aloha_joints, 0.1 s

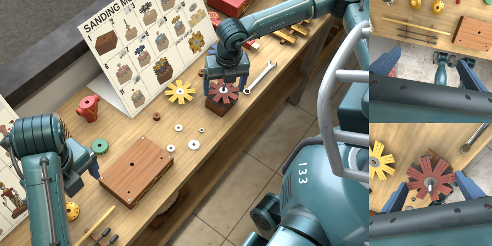R joints 100 45 -104 107 -85 82 -78, 443 -189 74, -1 0 -100, -66 -75 0, 91. L joints 111 60 -86 95 103 -111 38, 442 332 254, 0 0 -100, 0 -100 0, 110. Torso joints 255. Base. Camera 93 438 952, 34 -44 -83, -77 -63 2
[1.934, 1.052, -1.504, 1.666, 1.798, -1.930, 0.662, 1.00, 1.745, 0.793, -1.818, 1.864, -1.484, 1.423, -1.366, 0.83, 0.255, 0.000, 0.000, 0.000]

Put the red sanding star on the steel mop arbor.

[1.934, 1.052, -1.504, 1.667, 1.798, -1.930, 0.662, 1.00, 1.731, 0.792, -1.824, 1.863, -1.498, 1.409, -1.362, 0.96, 0.255, 0.000, 0.000, 0.000]
